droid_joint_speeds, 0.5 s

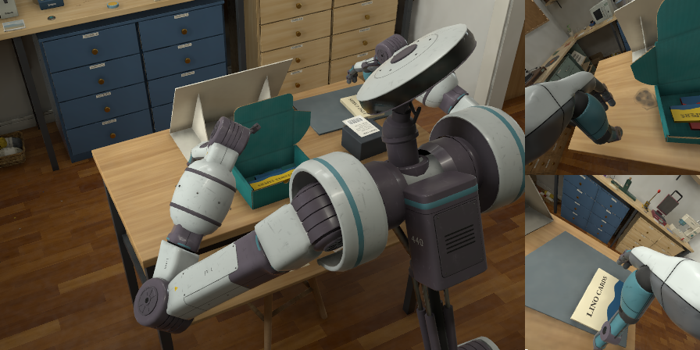R joints 72 46 -31 79 46 -71 18, 882 -457 935, -1 1 -100, 100 -7 -1, 119, tips 22 -32 141, 30 149 141, 6 149 142. L joints 51 43 -20 136 28 -112 63, 595 254 1005, 4 -8 -100, -91 -41 0, 52, tips 21 -22 153, 30 -94 154, 6 -94 154. Torso joints 464. Base. Camera -710 718 2101, 71 -34 -62, -45 -89 -2

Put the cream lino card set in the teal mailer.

[0.00, -0.01, 0.00, -0.02, 0.00, 0.01, -0.01, 0.00, 0.000, 0.000, 0.000, 0.000, 0.000, 0.000, 0.000, 0.000, 0.000, 0.00, 0.00, 0.00, 0.00, 0.00, 0.00, 0.00, 0.57, 0.000, 0.000, 0.000, 0.000, 0.000, 0.000, 0.000, 0.000, 0.000, 0.000, 0.000, 0.000, 0.000]
